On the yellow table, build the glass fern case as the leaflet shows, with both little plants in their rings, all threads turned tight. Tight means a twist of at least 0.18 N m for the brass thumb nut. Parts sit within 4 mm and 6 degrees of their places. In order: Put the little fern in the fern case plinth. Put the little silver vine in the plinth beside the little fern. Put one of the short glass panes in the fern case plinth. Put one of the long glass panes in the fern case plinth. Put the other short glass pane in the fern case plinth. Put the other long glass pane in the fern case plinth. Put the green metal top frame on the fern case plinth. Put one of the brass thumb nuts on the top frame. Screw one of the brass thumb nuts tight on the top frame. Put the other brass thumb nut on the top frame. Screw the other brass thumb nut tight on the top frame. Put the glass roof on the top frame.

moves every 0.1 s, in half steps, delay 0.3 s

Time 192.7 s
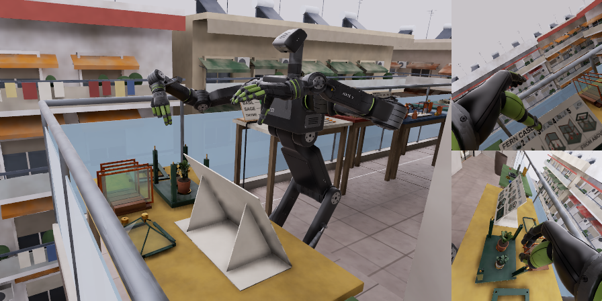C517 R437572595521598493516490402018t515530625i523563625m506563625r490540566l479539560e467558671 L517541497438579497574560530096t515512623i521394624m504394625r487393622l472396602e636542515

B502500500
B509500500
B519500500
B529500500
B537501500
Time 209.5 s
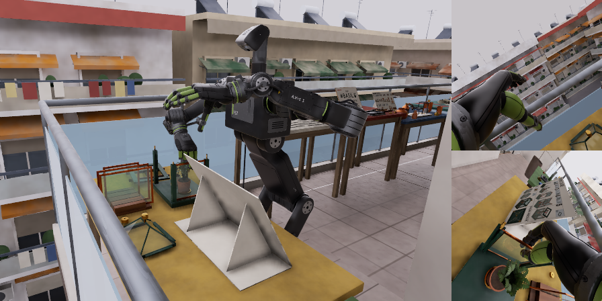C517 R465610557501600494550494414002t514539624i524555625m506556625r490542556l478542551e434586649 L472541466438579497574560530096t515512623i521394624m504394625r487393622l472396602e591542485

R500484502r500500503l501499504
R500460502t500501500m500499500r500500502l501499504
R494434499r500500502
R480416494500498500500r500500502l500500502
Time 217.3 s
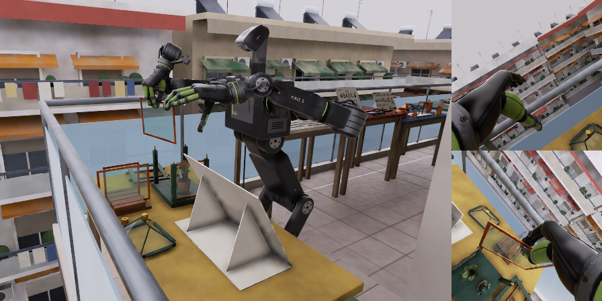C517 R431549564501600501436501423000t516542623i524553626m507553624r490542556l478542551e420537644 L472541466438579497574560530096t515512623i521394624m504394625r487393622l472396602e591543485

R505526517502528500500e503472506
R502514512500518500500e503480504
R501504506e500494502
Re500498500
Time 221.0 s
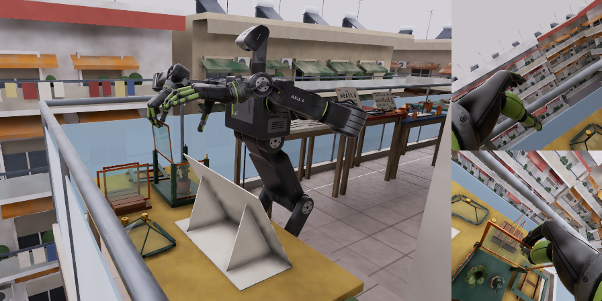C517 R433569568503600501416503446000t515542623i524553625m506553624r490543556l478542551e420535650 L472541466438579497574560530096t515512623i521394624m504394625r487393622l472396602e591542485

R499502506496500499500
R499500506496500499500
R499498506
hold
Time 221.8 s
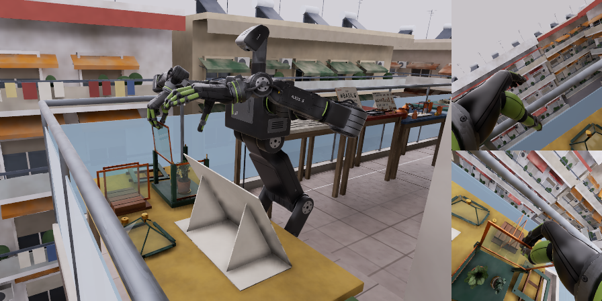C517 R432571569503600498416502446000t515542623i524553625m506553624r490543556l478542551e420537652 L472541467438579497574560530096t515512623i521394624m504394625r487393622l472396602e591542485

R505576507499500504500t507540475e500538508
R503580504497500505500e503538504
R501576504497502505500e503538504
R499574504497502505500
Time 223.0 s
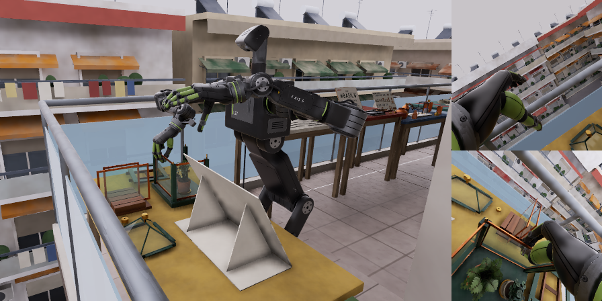C517 R435608570496600494416493447000t515541624i524552625m506552624r490543556l478542551e422558654 L472541466438579497574560530096t515512623i521394624m504394625r487393622l472396602e591543485

hold
R498504502t504532483i496484492m499486492
Rt501512496i499494498m500495498
Rt500499500i501501500m500501500
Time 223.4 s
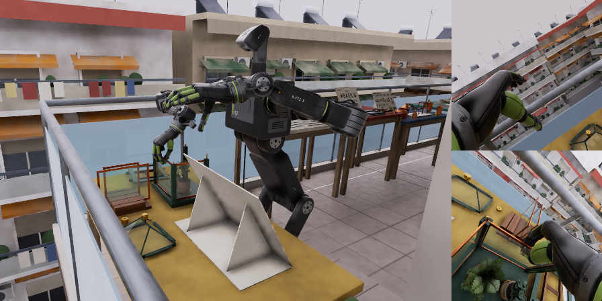C517 R435609570496600494416493447000t515541624i524552625m506552624r490543556l478542551e422558654 L472541467438579497574560530096t515512623i521394624m504394625r487393622l472396602e591543485

Rt500497500i502503500m499503500
Rt500496500i500505500m500505500
Rt500492500i501511500m500511501r500498504l500499504
Rt500491500i500509500m500508501r500499503l500499503
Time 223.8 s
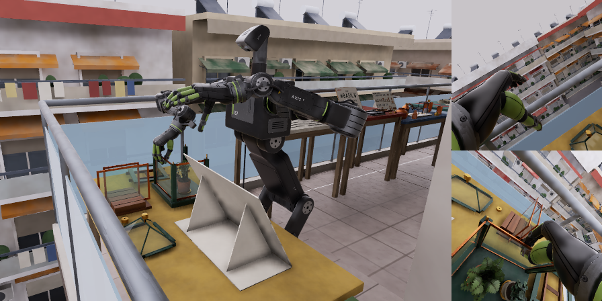C517 R435609570495600494416493447000t515539624i523553626m506553625r490543556l478542551e422559654 L472541467438579497574560530096t515512623i521394624m504394625r487393622l472396602e591543485

Rt500494500i500506500r500498507l501498506
Rt500498500i500501500r500499504l500500503
Rt500501500l500500503
R500492502r500500502l500500502
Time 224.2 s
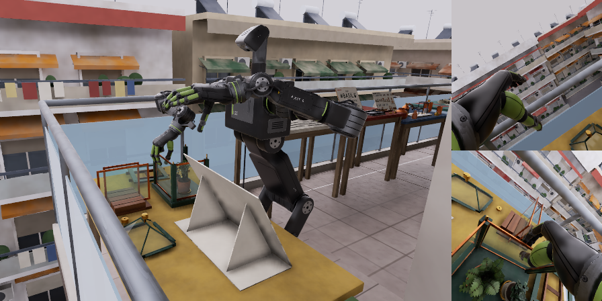C517 R435610570496600494416493447015t515532624i524562625m506562625r490542558l478541553e422559654 L472541466438579497574560530096t515512623i521394624m504394625r487393622l472396602e591543485

R500470502r500500502e497480494
R500446502500498500500r500500502e493464497
R496432501500490500500r500500502l501500501
R491430498502478500500r500500502
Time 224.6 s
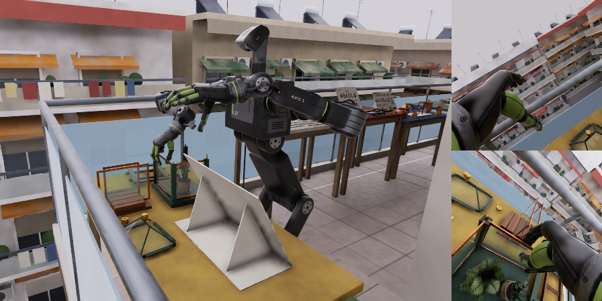C517 R435609570496600494416493447018t515530624i524563625m506563625r490541563l478540557e422559654 L472541467438579497574560530096t515512623i521394624m504394625r487393622l472396602e591543485

R485444495502470500500
R478462492500466500500l500499501
R472470491500464500500
R469474490500462500500
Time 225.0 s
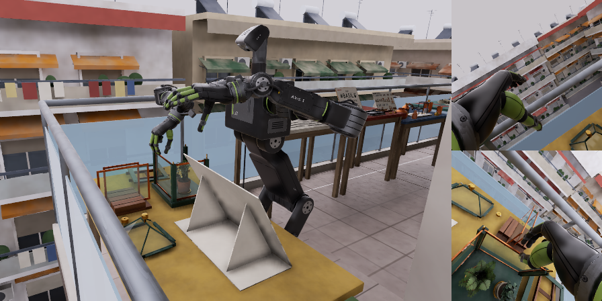C517 R434596569496600495420494440018t515530624i524563625m506563625r490540565l479540559e421550656 L472541466438579497574560530096t515512623i521394624m504394625r487393622l472396602e591543485

R469478488502464500500
R467482486502464500500e501484514
R464484485500462500500
R460488485500462500500
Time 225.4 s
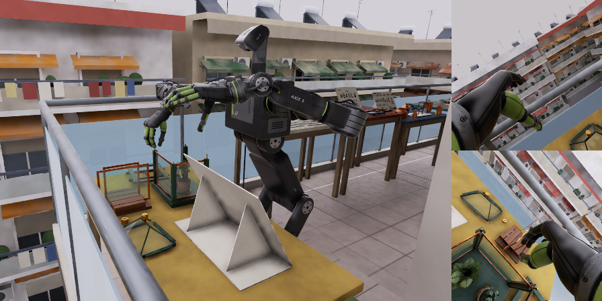C517 R428589567497600495440494420018t515530624i524563625m506563625r490540566l479539560e421546663 L472541467438579497574560530096t515512623i521394624m504394625r487393622l472396602e591543485

R460492485500464500500
R460494483500464502500
R460496483500462502500
R460500483500462500500
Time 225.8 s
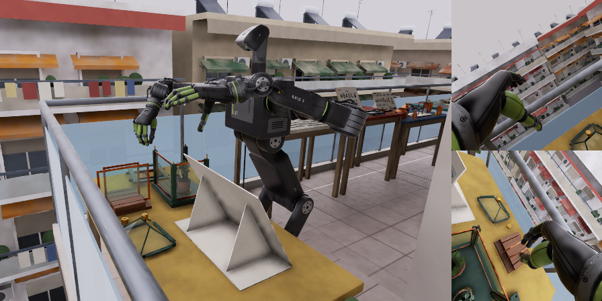C517 R420586563499600496464496407018t515530624i524563625m506563625r490540566l479539560e421543664 L472541466438579497574560530096t515512623i521394624m504394625r487393622l472396602e591542485

R460506485500462500500
R462508485500462502500
R465510486500464502500
R467514486502462502500
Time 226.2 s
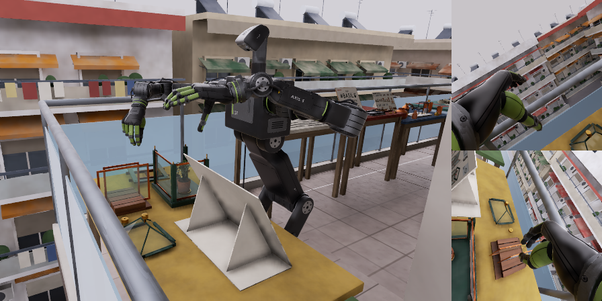C517 R412586560499600497488497401018t515530624i524563625m506563625r490540566l479539560e421545659 L472541467438579497574560530096t515512623i521394624m504394625r487393622l472396602e591542485

R469518488502462502500
R471520489500462502500
R476524490500464502500
R480524492500466502500
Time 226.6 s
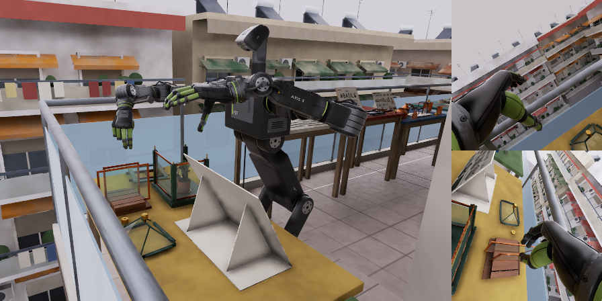C517 R403589555500600498519498402018t515530624i524563625m506563625r490540566l479539560e420548650 L472541467438579497574560530096t515512623i521394624m504394625r487393622l472396602e591542485

R485520495500470502500
R491516498500478502500
R496508501500488500500
R499502504
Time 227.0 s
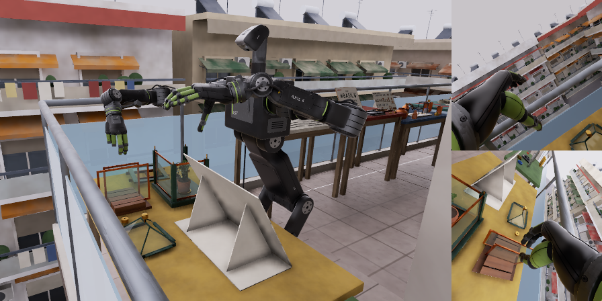C517 R397594553500600499545499411018t515530624i524563625m506563625r490540566l479539560e422551637 L472541466438579497574560530096t515512623i521394624m504394625r487393622l472396602e591542485

hold
hold
R504522499502502502500
R505546493e506512489
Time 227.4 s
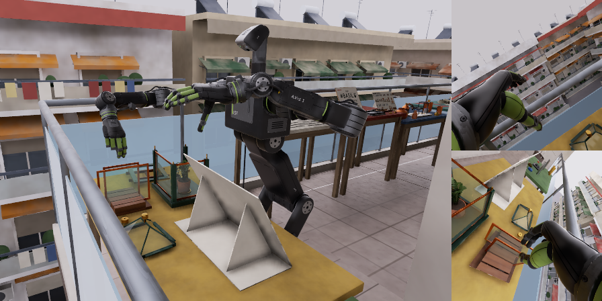C517 R396597552500600499555499416018t515530624i524563625m506563625r490540566l479539560e423551631 L472541466438579497574560530096t515512623i521394624m504394625r487393622l472396602e591542485

R505552495e506516489
R500544500
R501540504
R501538506
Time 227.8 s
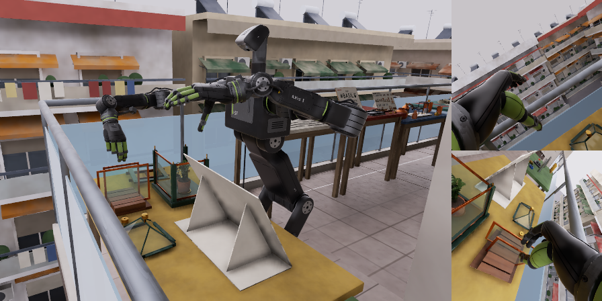C517 R396602551500600501554501416018t515530624i524563625m506563625r490540566l479539560e423553630 L472541467438579497574560530096t515512623i521394624m504394625r487393622l472396602e591542485

R500538508
Rm500504503
Rm501505503
R498536509m501506504
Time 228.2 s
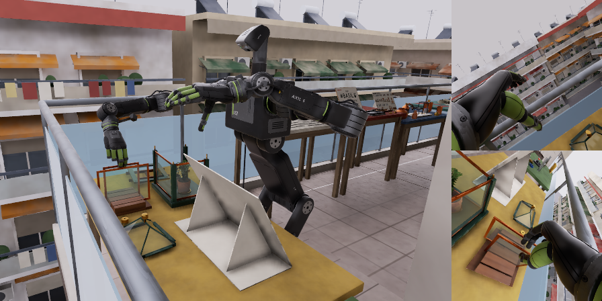C517 R396608550500600498554499416016t515530624i524563625m506561624r490540566l479539560e424556629 L472541467438578497574560530096t515512623i521394624m504394625r487393622l472396602e591542485

Rt500505500i500495500m500502503
Rm500500503
Ri500495500
Rt500504500i500495500m500500502
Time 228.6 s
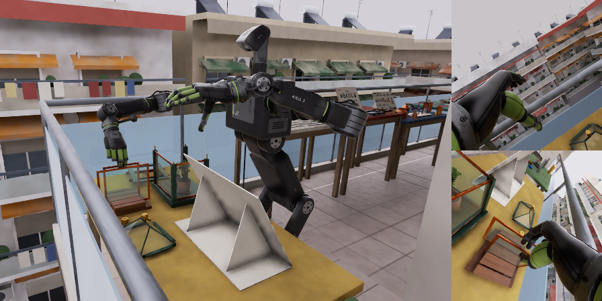C517 R397608550500600496554497416016t515530624i524563625m506559623r490540566l479539560e424556629 L472541467438578497574560530096t515512623i521394624m504394625r487393622l472396602e591543485

Rt500499500i500495500m500500502
Ri500495500m500500502
Rt500499500i499495500
Rm500500503
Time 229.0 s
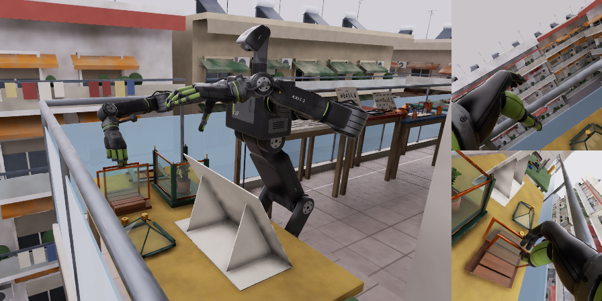C517 R397608550500600496554497416007t515534625i524557625m506556623r490540566l479539560e424556629 L472541467438578497574560530096t515512623i521394624m504394625r487393622l472396602e591543485

hold
Rm500500503
Rm500499502
Rm500499502
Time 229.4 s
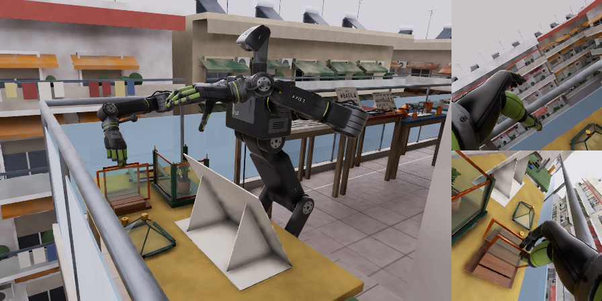C517 R397608549500600496554497416005t515532625i524552626m506553623r490540566l479539560e424556629 L472541467438578497574560530096t515512623i521394624m504394625r487393622l472396602e591543485

Rm500498502
Rt501514496i499494498m500499499r500500499l500500499
R500502502502502502500t503529488i497487494m499491493r500500497l501500498
R505492503t505541478i494479489m499484488l501500497
Rt506541476i492477487m498482488r500500497
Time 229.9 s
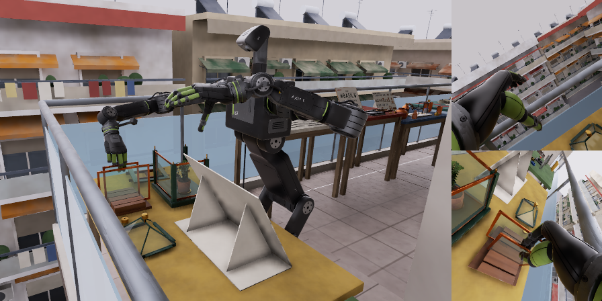C517 R396613551500600500554500416003t515533625i523551626m506551626r490540566l479539560e425558629 L471541467438579497574560530096t515512623i521394624m504394625r487393622l472396602e591543485

Rr500500497l501500497
Rm499483490r500500497
Rr500500497l501501498
R500496502m498484490r500500497l500500498
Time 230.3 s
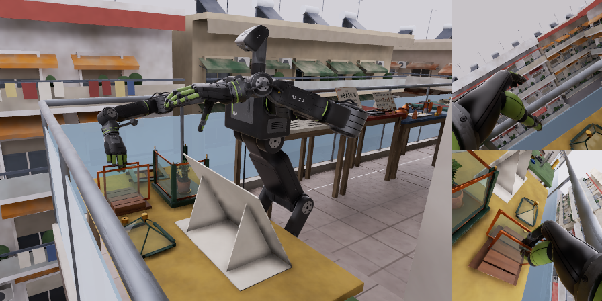C517 R396613551499600500554501416000t515538623i524550625m506550623r490540563l479539557e424558629 L472541467438578497574560530096t515512623i521394624m504394625r487393622l472396602e591543485

hold
Ri492476487r500501497l500500498
hold
hold
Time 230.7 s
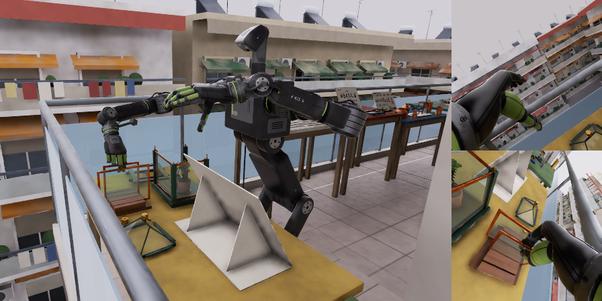C517 R396613551499600501554501416000t515538623i524549625m506550624r490540560l480539554e424558629 L472541466438579497574560530096t515512623i521394624m504394625r487393622l472396602e591543485

R501472504r499501499l500501499
R501444504
R501416504
R503398504r500501499l500501499
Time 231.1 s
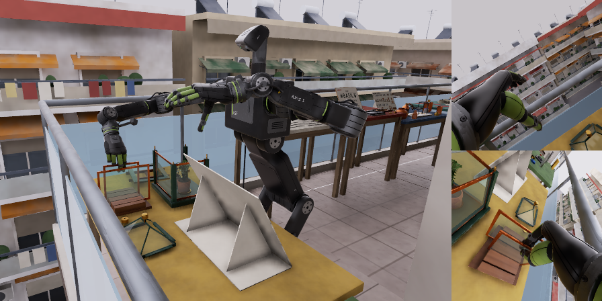C517 R396612551499600501554501416000t515538623i523550625m506550624r491541557l479539552e424558629 L472541467438579497574560530096t515512623i521394624m504394625r487393622l472396602e591543485

R503388504
R503390506e499444496
R510394518e496444509 Le498498498
R517398533500502498500e494452534
